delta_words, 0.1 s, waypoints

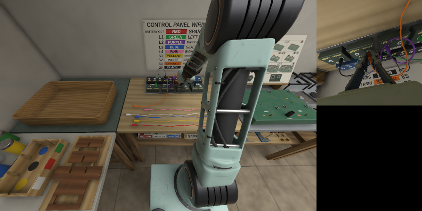R 166 494 633, 0 82 58, -100 0 0, 12. Base. Camera 565, 0 76 65, 100 0 0

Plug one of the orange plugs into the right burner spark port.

R left 2 down 14 near 2 tipaway 0 close 12 B500500500
